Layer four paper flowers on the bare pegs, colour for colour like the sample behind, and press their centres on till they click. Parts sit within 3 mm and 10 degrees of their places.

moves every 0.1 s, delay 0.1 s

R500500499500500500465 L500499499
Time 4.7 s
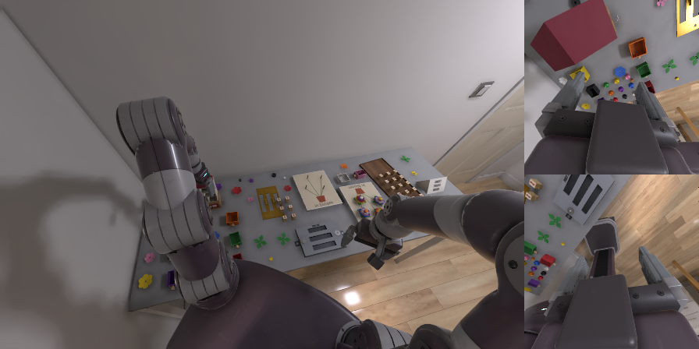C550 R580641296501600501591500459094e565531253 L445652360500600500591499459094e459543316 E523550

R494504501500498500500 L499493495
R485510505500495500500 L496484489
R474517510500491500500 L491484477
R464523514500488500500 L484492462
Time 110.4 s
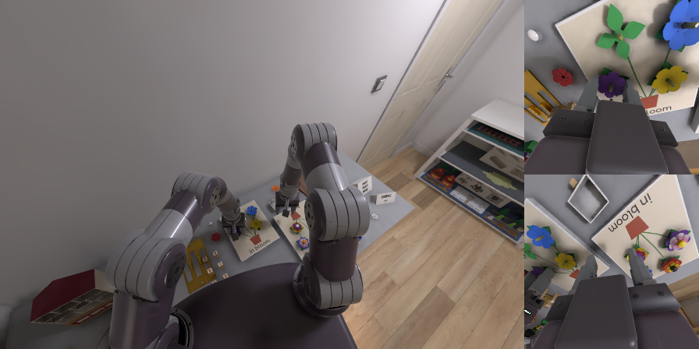C550 R531688355500600500600500500058e533565330 L475706339500600500600500500045e467585310 E483550

hold
hold
hold
L500497498
L500487498
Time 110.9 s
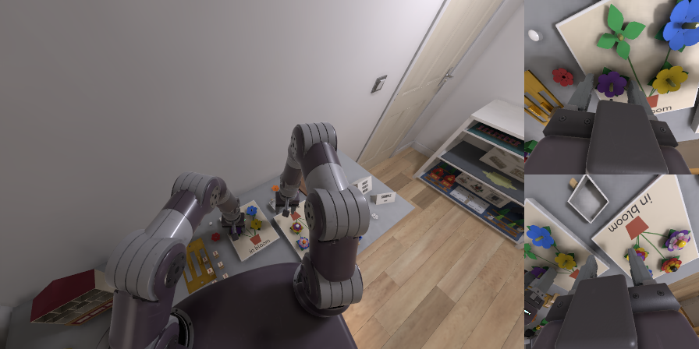C550 R531688355500600500600500500058e533565330 L475705339500600500600500500063e467584310 E483550

L498475498500499500500
L489466495500496500500
L478464491500492500500
L464476486500490500500
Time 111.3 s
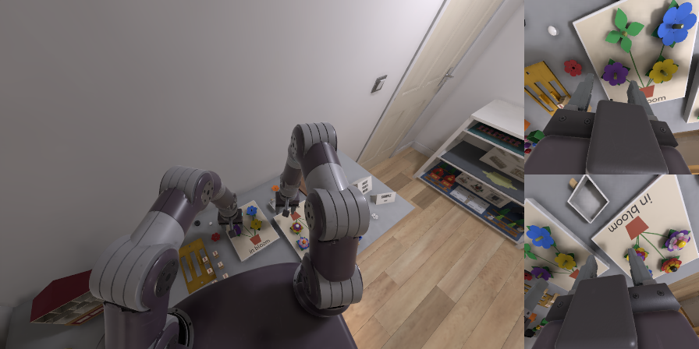C550 R531688355500600500600500500058e533565330 L471692337500600501600500507063e463573305 E483550

L453491482499490500500
L449499481499490500500
L449500481500489500500
L449500480500489501500
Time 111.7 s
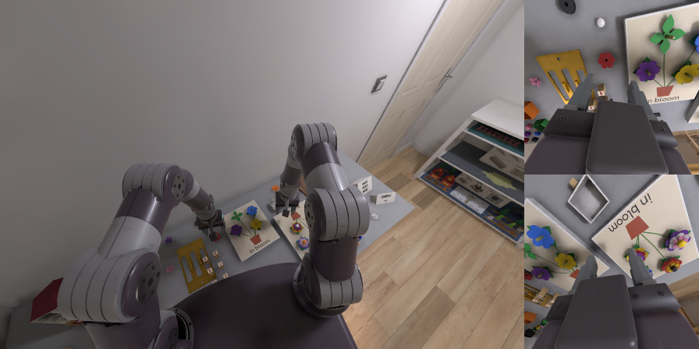C550 R531688355500600500600500500058e534565330 L450690331501600501598499522063e449568303 E483550

L449500480499489501500
L448500480499489501500
L448500480500490501500
L448500481500490501500
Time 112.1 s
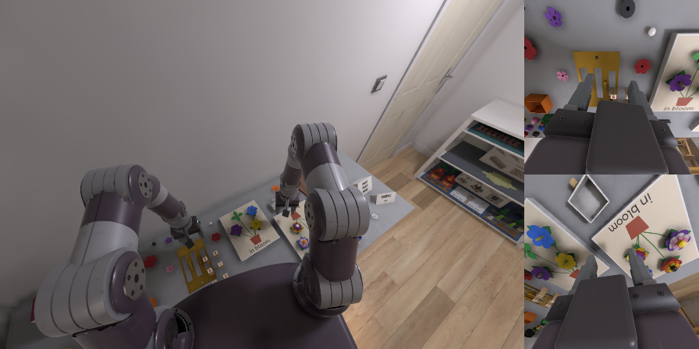C550 R531688355500600500600500500058e534565330 L428690323501600500593499537063e434567299 E483550

L449500480500489501500
L449500480500489501500
L448499480499489501500
L448500480499489501500
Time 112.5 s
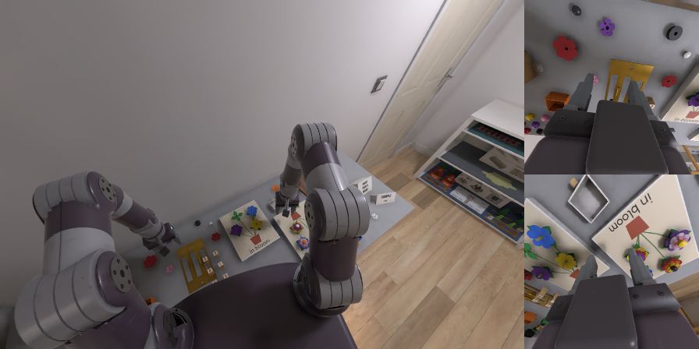C550 R531688355500600500600500500058e534565330 L406690316501600500586499552063e419567293 E483550

L450503481500489501500
L458514484500490501500
L469524488499491501500
L483527493499493501500
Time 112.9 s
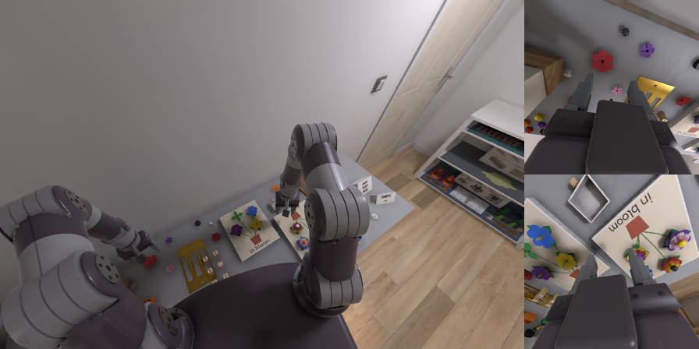C550 R531688355500600500600500500058e534565331 L388696310501600500577499564063e406574289 E483550

L493524497500495501500
L499514498
hold
hold
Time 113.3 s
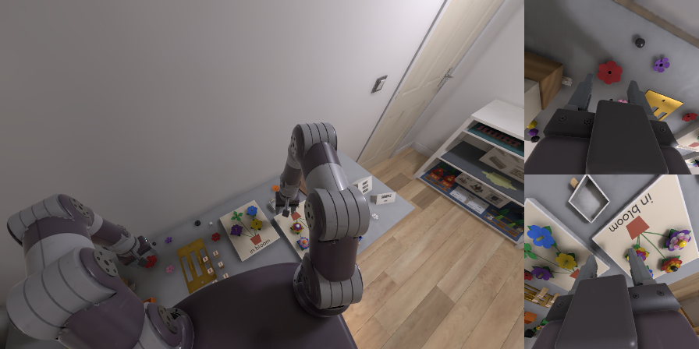C550 R531688355500600500600500500058e534565330 L387703309500600500574500567063e404580290 E483550

hold
L498510499
L495521499500499500500
L496521499
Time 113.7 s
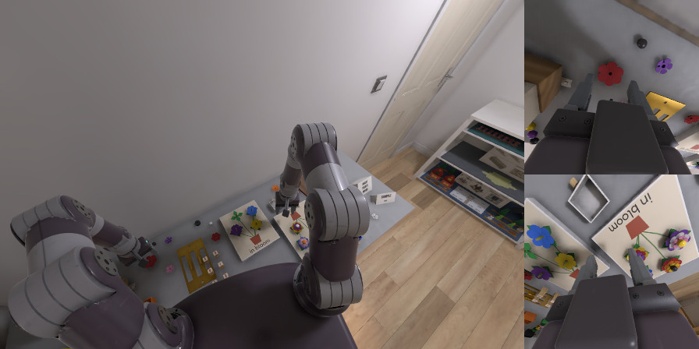C550 R531688355500600500600500500058e534565331 L385707309500600500574500567063e402584291 E483550

L499516499
L501510499
L501506499
hold
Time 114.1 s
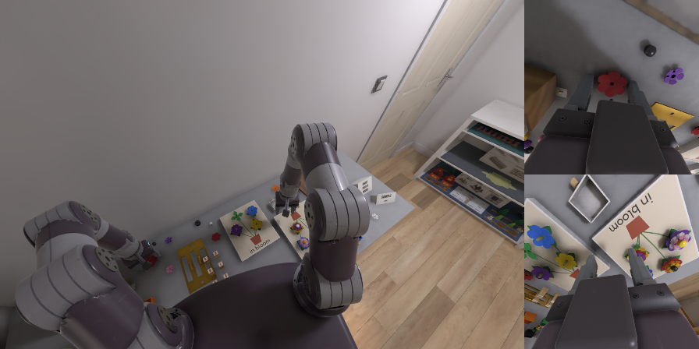C550 R531688355500600500600500500058e534565330 L385713309500600500574500568063e401589292 E483550

hold
hold
L500499500500500500482
hold
hold
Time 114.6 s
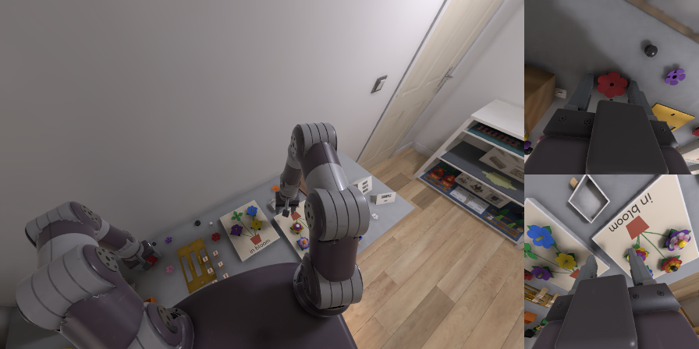C550 R531688355500600500600500500058e534565330 L385713309500600500574500568049e401589292 E483550

L501499499
L501499499500500500495
hold
hold
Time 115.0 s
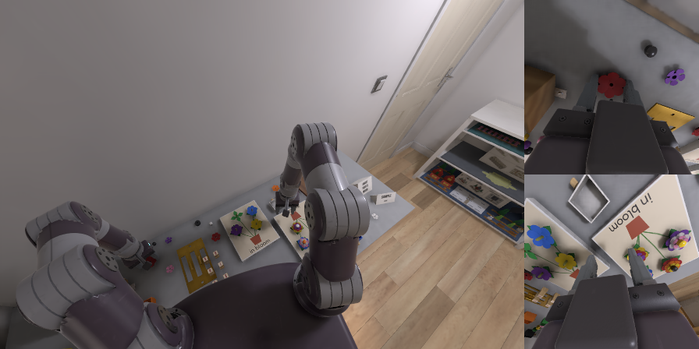C550 R531688355500600500600500500058e534565330 L385713309500600500574500568046e401589292 E483550

L501499499500500501490
hold
hold
L500499500501500500504
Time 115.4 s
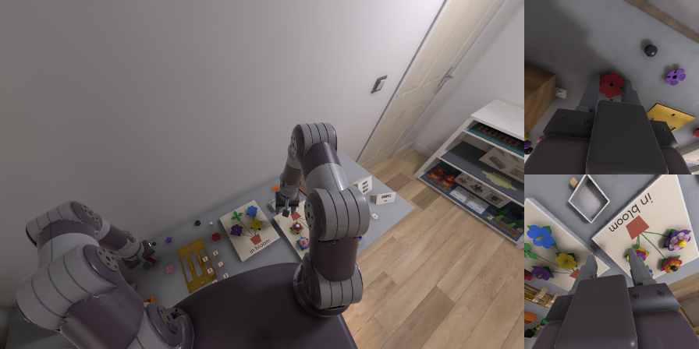C550 R531688355500600500600500500058e534565330 L385713309500600500574501568040e401589292 E483550

hold
L500499499500500500500
hold
hold
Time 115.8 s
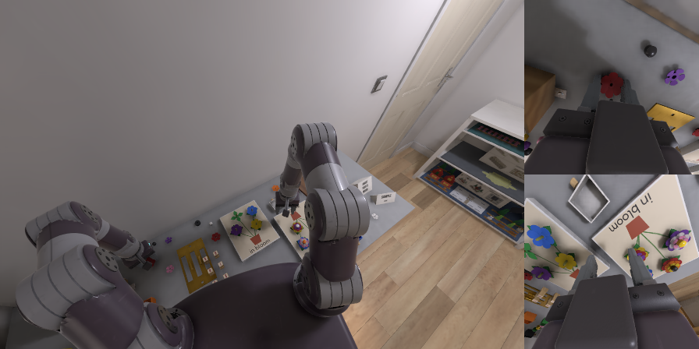C550 R531688355500600500600500500058e534565330 L385713309500600500574500568037e401589292 E483550

hold
L501499499500500500497
hold
L500495499
L500483499500500500496
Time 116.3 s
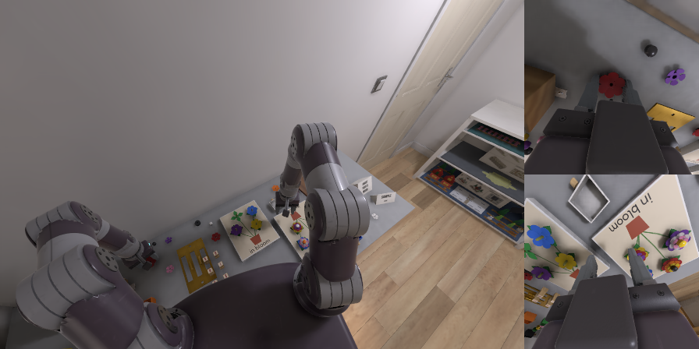C550 R531688355500600500600500500058e534565330 L385713309500600500574500568043e401588292 E483550

L502470500500502500509
L507459503500505500497
L515456508500508500496
L526464515500509500509
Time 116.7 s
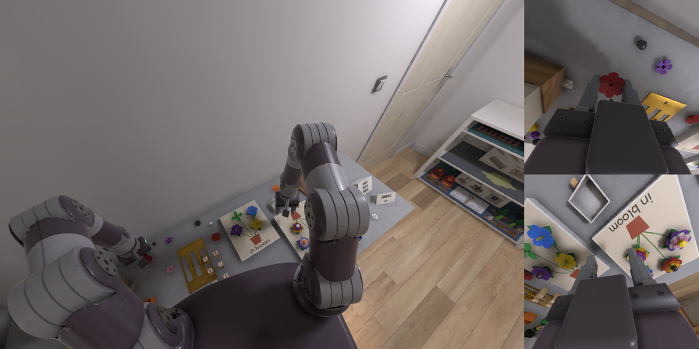C550 R532688355500600500600500500058e534565330 L387699310499600501577500564042e407574290 E483550

L536476522500510499500
L542488526499510499500
L545496527500510499500
L546500527500509499500
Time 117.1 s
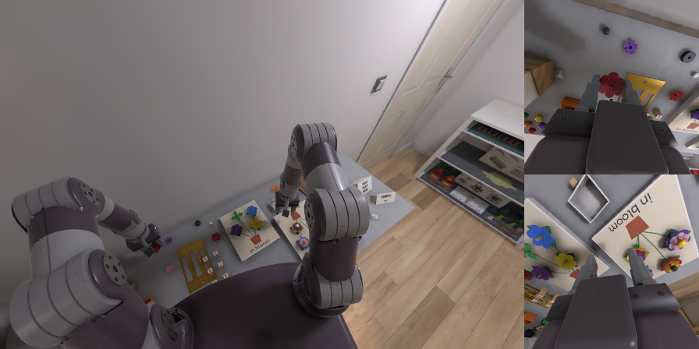C550 R531688355500600500600500500058e534565331 L402690320499600500585501552042e419569295 E483550

L546500527500509499500
L546500528500510499500
L546500528501510499500
L545500528501509499500
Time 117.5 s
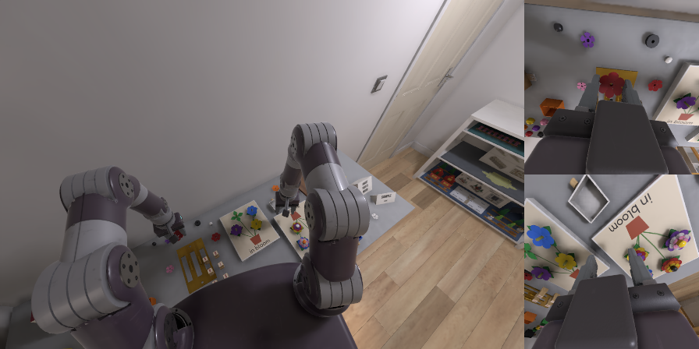C550 R531688355500600500600500500058e534565330 L422690331499600500592501539042e433570303 E483550

L545500527500509499500
L546499527500510499500
L546499528501510499500
L546500528501509499500
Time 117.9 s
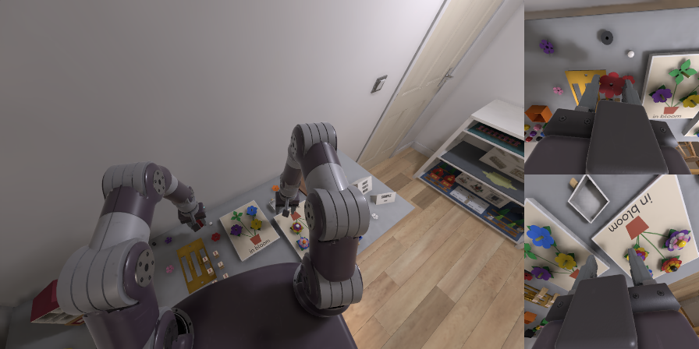C550 R531688355500600500600500500058e533565330 L441690343499600500597501526042e446573308 E483550

L545500528501509499500
L545500528500510499500
L544500527500510499500
L541500525501509499500
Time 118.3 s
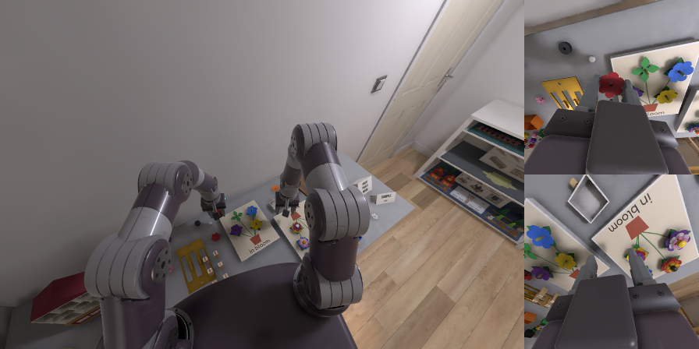C550 R531688355500600500600500500058e533565330 L461690355499600499599501512042e457579312 E483550

L536501521501508500500
L526505515501506500500
L515507509500504499500
L506504503500502499500
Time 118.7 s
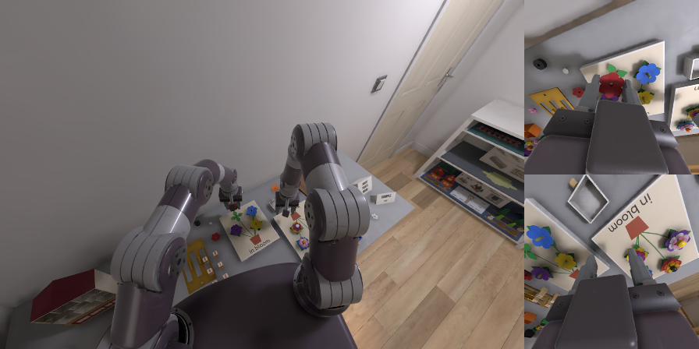C550 R531688355500600500600500500058e533565330 L474692363499600500600501502042e464585315 E483550

L501501500
hold
hold
hold
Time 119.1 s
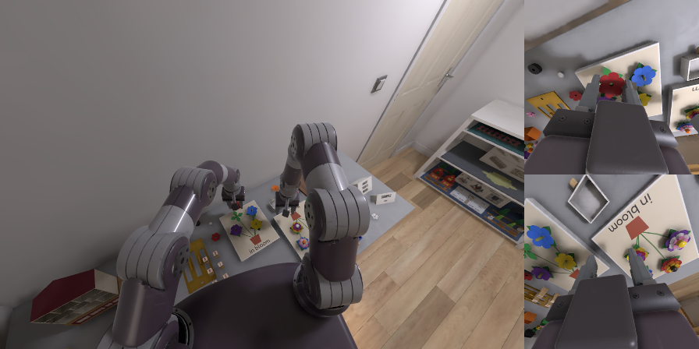C550 R531688355500600500600500500058e533565330 L475692364500600500600500500042e464586315 E483550

hold
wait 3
L500505491
L499510485
L499511485
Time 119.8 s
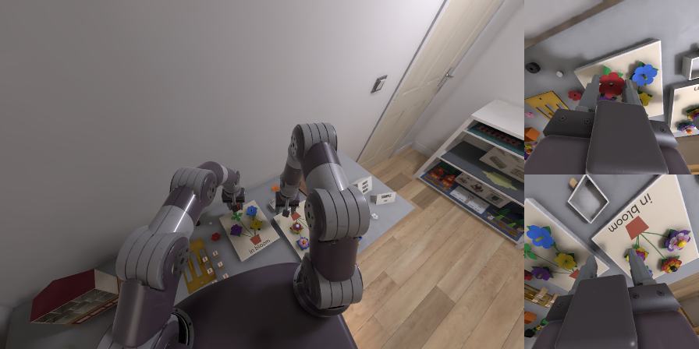C550 R531688355500600500600500500058e533565330 L475695361500600500600500501042e464586314 E483550

L499510489
L499508494
L500505498
L500502499
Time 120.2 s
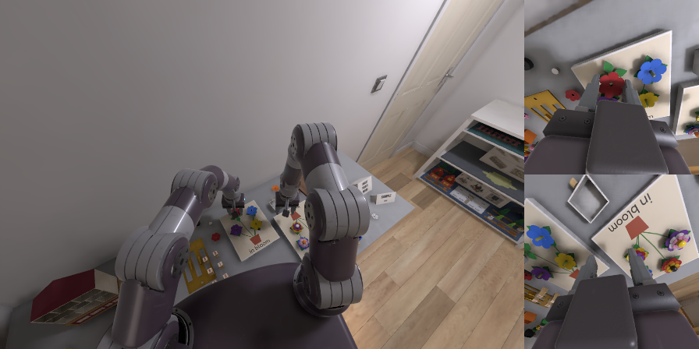C550 R531688355500600500600500500058e533565330 L475699358500600500600500500042e465587315 E483550

hold
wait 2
L499500499
L499502499
L499503499
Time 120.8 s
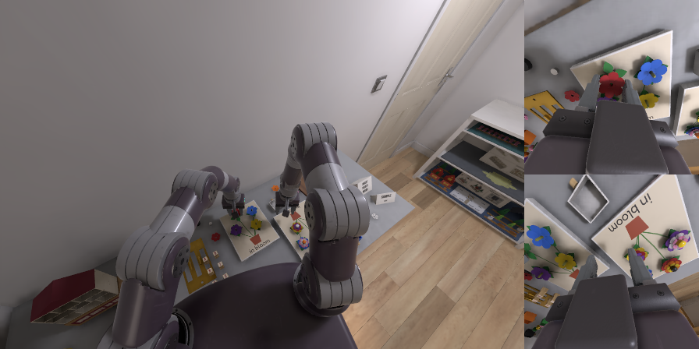C550 R531688355500600500600500500058e533565330 L475699358500600500600500500042e465588315 E483550

L499503499
L500503499
L500505499
L500508499
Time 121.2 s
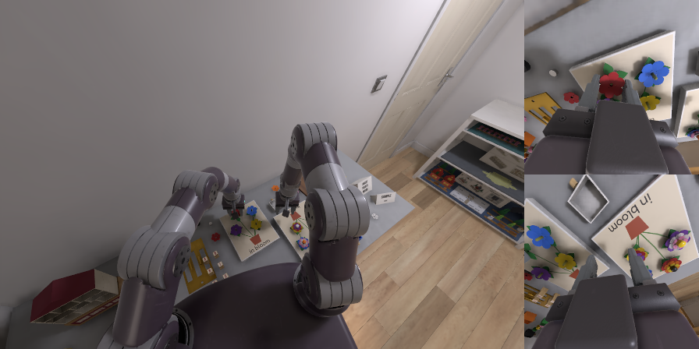C550 R531688355500600500600500500058e533565330 L475701358500600500600500500042e465590315 E483550

L499510499
L499508499
L500506499
hold
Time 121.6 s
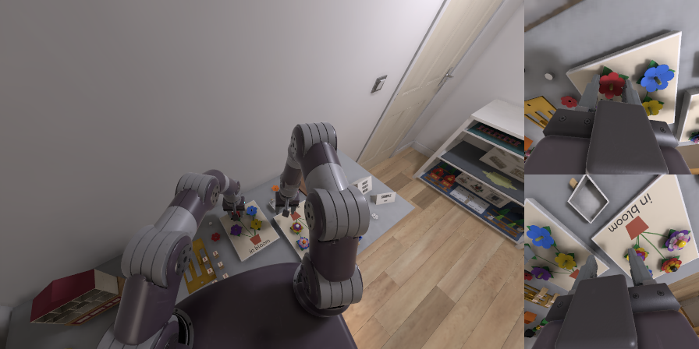C550 R531688355500600500600500500058e533565330 L475705358500600500600500500042e465593316 E483550

L500500499
hold
hold
R500499499500500500495 L499499499500500500516
hold
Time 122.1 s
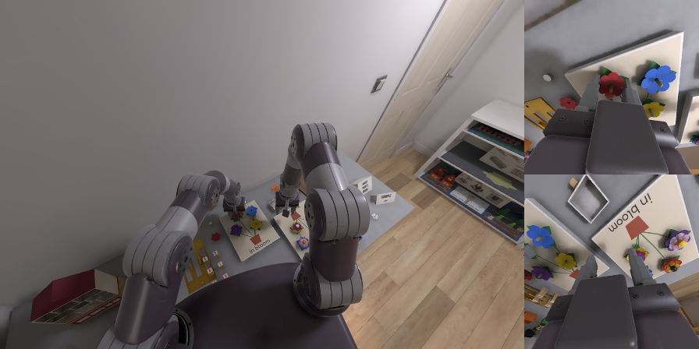C550 R531688355500600500600500500058e533565330 L475706358500600500600500500043e465593316 E483550

hold
hold
R496499498500498500500 L500492498
R490499496500494500500 L500480498
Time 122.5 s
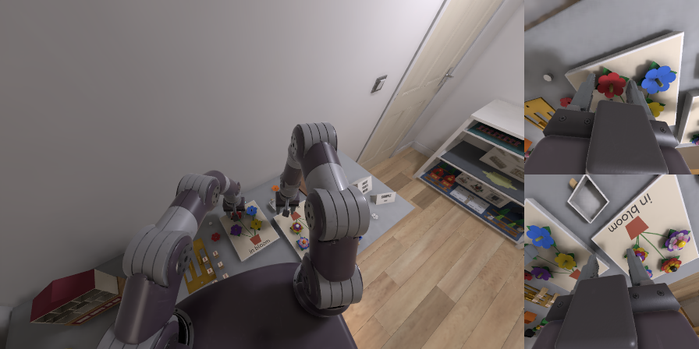C550 R531688355500600500600500501053e533565330 L475705358500600500600500500058e465592316 E483550

R484499494500489500500 L496469493
R478500493500485500500 L489463483500499500500
R475500492501482500500 L481470471500498500500
R474500492501482500500 L474484461500498500500
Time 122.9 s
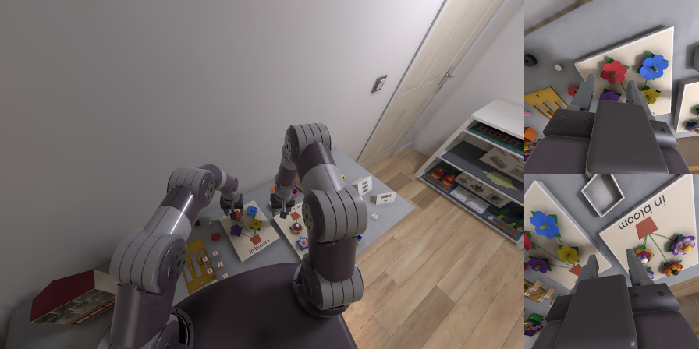C550 R523688353500600500598500519053e526565329 L472692354500600501600500501058e462577310 E483550

R474500493500482500500 L470495454
R474500493500482501500 L469499452499498500500
R474500493500482501500 L468500452
R474500492500482500500 L468500453499498500500
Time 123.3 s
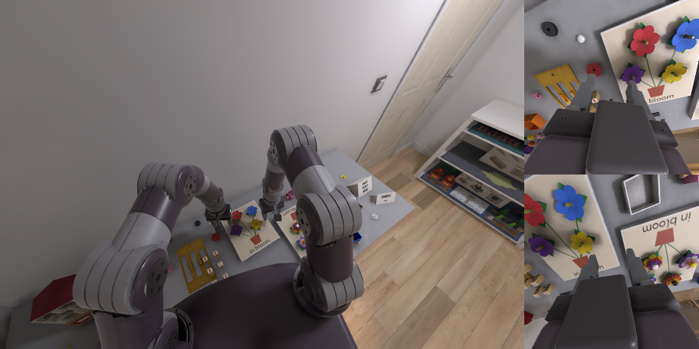C550 R512689350500600500589500545053e519566327 L459690335500600501600500504058e454568304 E483550

R474499492500482500500 L467499454499498500500
R475499492500482501500 L466499454499498501500
R475500492500482501500 L465499454500498501500
R475501493500482500500 L465499455500498500500e472495481
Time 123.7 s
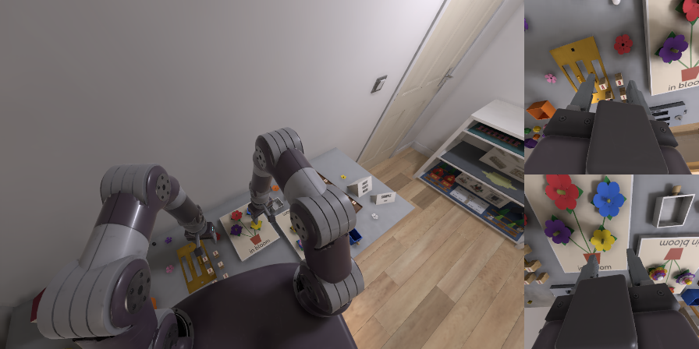C550 R501689348500600500573500568053e511567324 L444690316500600501600500506058e444564297 E483550

R475501493500482500500 L464499456499498500500
R475500493500483501500 L464499457499498500500
R475499493500483501500 L463499457499498500500
R475500493499482500500 L462499458499498500500
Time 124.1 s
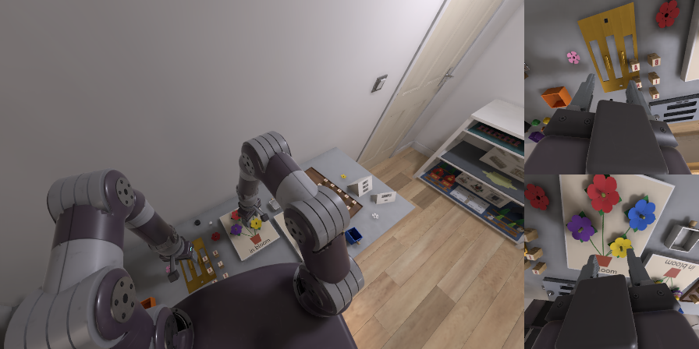C550 R490688345500600501552499585053e504567321 L429688298500600501600500509058e429561290 E483550

R475500492499482500500 L461499459
R476500492500482501500 L461498460500498501500
R476500493500482501500 L461497460499497501500
R476500493500482501500 L460496460
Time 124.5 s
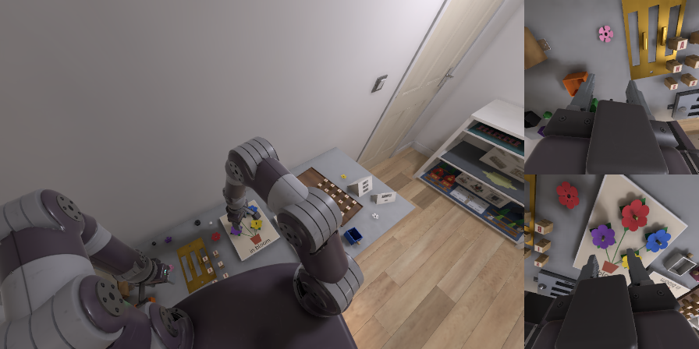C550 R479689342501600500527500596053e498569318 L412689281501600501599499512058e414561274 E483550

R476500493500482501500 L459496461499498501500
R476501493500482500500 L458497461499498501500
R475501493500482501500 L457497461499498501500
R476501493500482501500 L458497461499498501500
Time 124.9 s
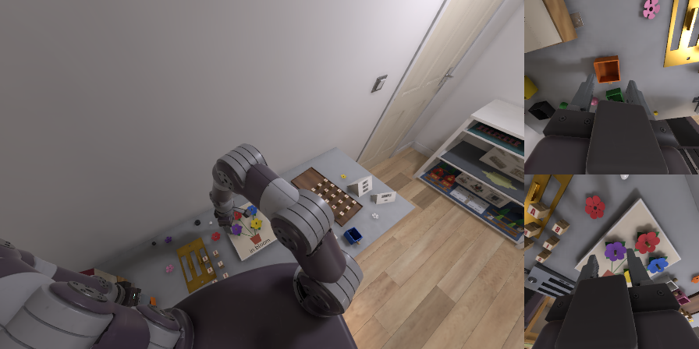C550 R468689340501600500500500600053e492572315 L395688265501600501599499515058e399561259 E483550

R477504493500482501500 L458497461499498501500
R479509493500482500500 L457497462499498501500
R484514495500483500500 L456497463499498501500
R490518497500484501500 L455497464499498500500e535521474
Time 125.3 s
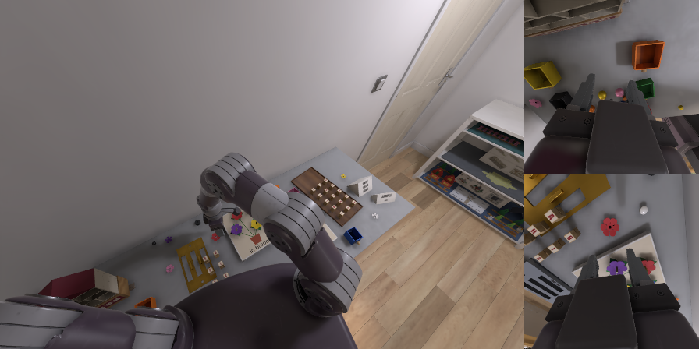C550 R457693337501600500472500596053e486578314 L377688249500600501598500517058e385561246 E483550

R496519498500487501500 L455496465500498500500
R501516499500491501500 L459493468503498499500
R501508500500494501500 L461492470
R501504499 L472498477502499500500
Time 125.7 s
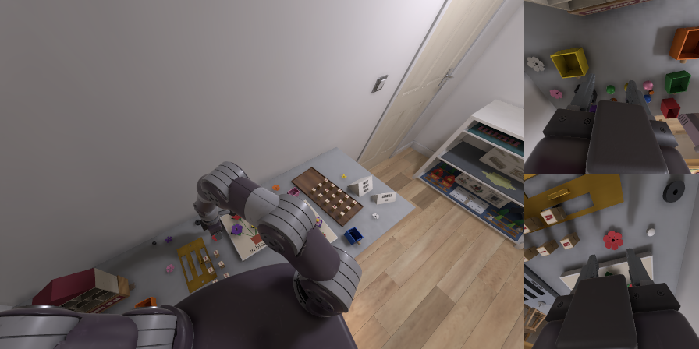C550 R455700337500600500456500590053e484584314 L358687236500600500598500520058e392569237 E483550

L482501486
L493500494
hold
hold
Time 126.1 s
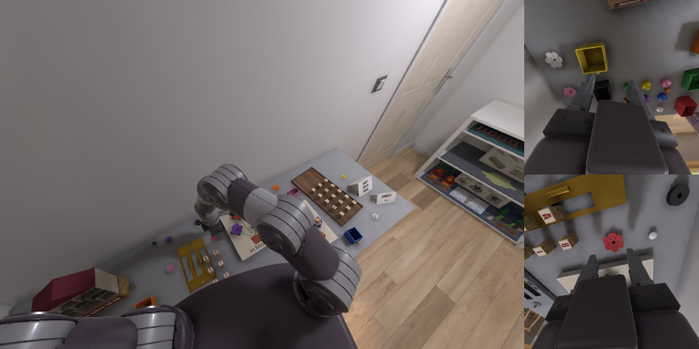C550 R456700337501600500454500589053e485584315 L353687231501600501598499521058e391571235 E483550

hold
hold
hold
hold
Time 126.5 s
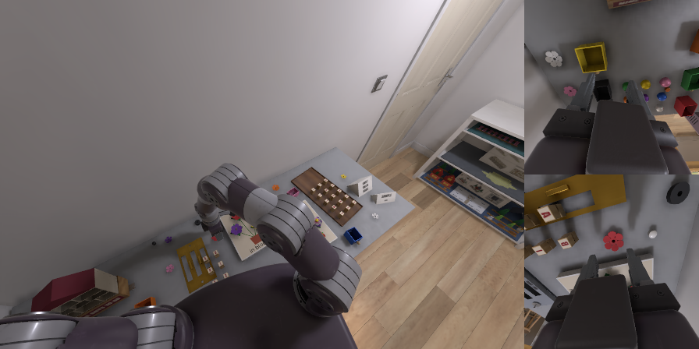C550 R455700337500600500455500589053e484584315 L353687231500600501598499521058e390571235 E483550

L501499500
hold
L502499501
hold
hold
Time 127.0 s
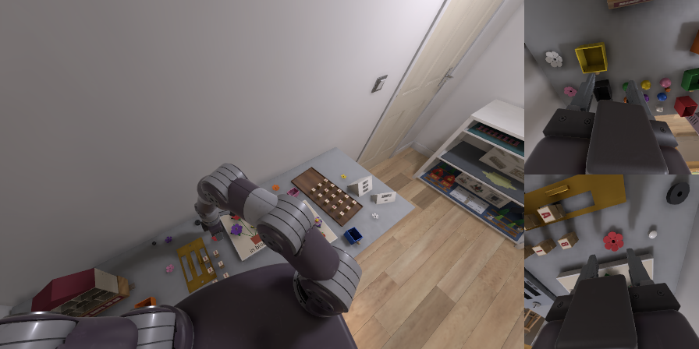C550 R455700337500600500455500589053e484584315 L353687232500600501598500521058e390571236 E483550

R502500500
hold
hold
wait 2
R497504499
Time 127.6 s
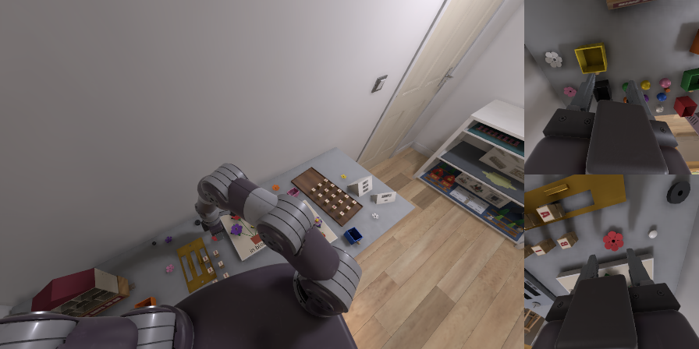C550 R456701337500600500455500589053e484584315 L353687232500600501598500521058e391571236 E483550

R493510499500499501500
R491512499
R492512499500499500500
R496513500
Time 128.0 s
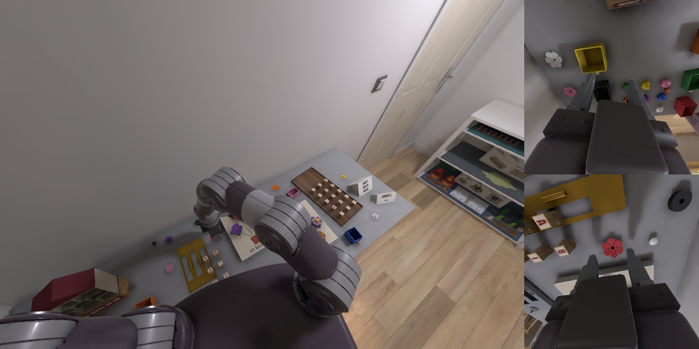C550 R452705337500600500454500589053e482590315 L353687232500600501598500521058e391571236 E483550

R499513500
R501510500
R501506499
hold
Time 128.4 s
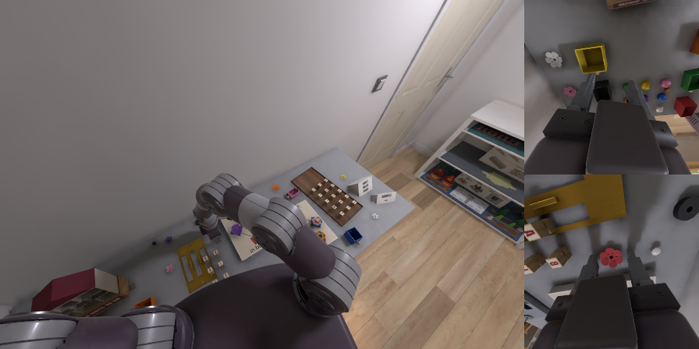C550 R451710337500600500453500588053e481594315 L353687232500600501598500521058e391571236 E483550

hold
hold
R501499500500499500482
hold
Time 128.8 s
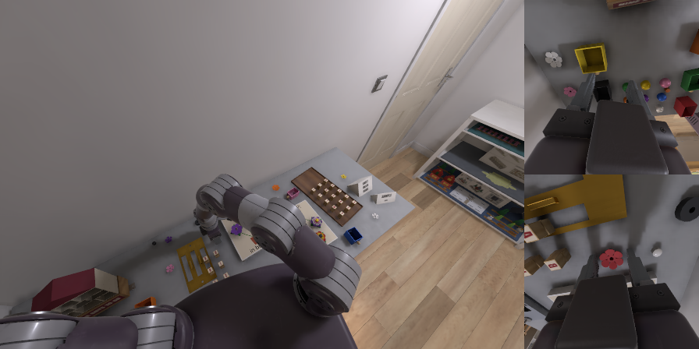C550 R451711337500600500453500588039e481594315 L353687232500600501598500521058e391571236 E483550

hold
hold
hold
hold
R501488499500501500496
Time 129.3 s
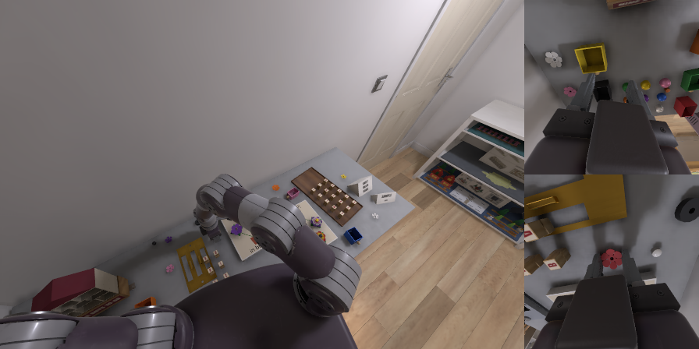C550 R451711337500600500453500588036e481594315 L353687232500600501598500521058e391571236 E483550

R502475499500502500509
R504467500500508500500
R507466502500515500500
R513469504500517500500
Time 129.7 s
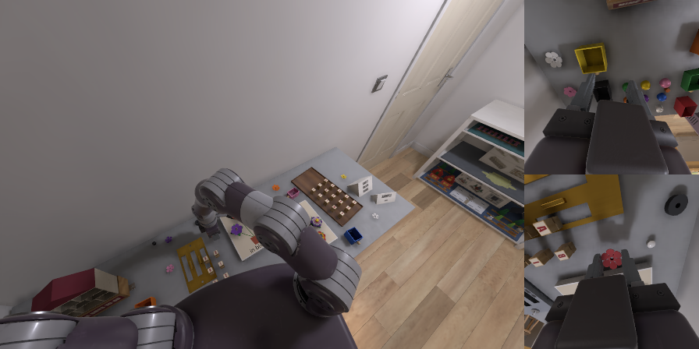C550 R452700337500600500460500592035e484583314 L353687232500600501598499521058e391571236 E483550

R521473506500518500500
R528481508500518499500
R532488510500518499500
R534494510500518500500
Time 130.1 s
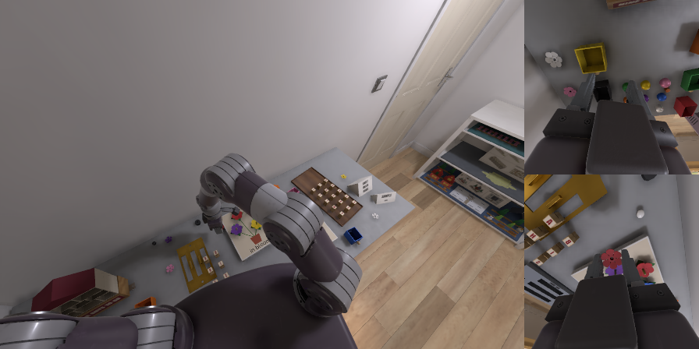C550 R462690340500600501486499599036e491573316 L353687232500600501598499521058e390571236 E483550

R534498510500518500500
R534500511500518499500
R535500511500518499500
R535499511500518500500
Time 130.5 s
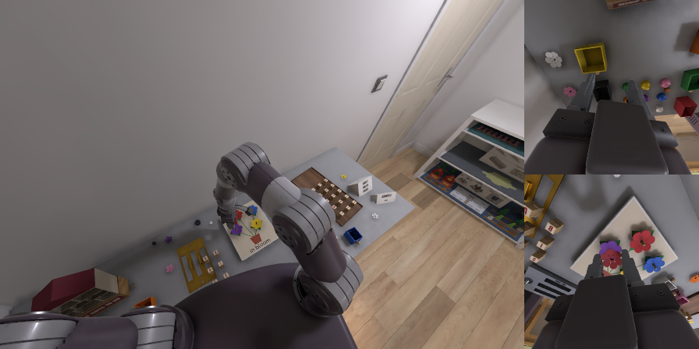C550 R476689345500600500514500599036e499571320 L353687232500600501598499521058e390571236 E483550

R534499510500518500500
R533499509500517499500
R530500509500515499500
R522502506500512500500
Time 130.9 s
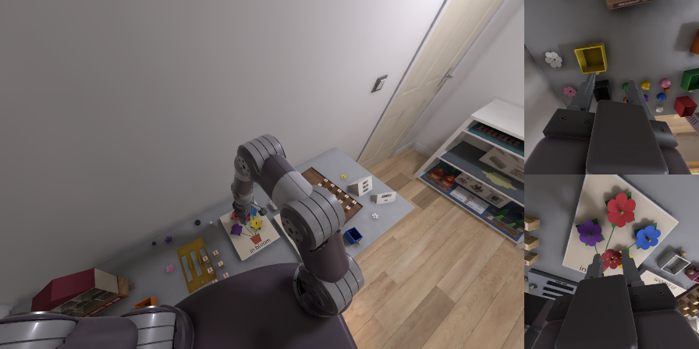C550 R490689349500600500539500592036e507569325 L353687232500600501598499521058e390571236 E483550

R515504504500509500500
R508503502
hold
R501499500
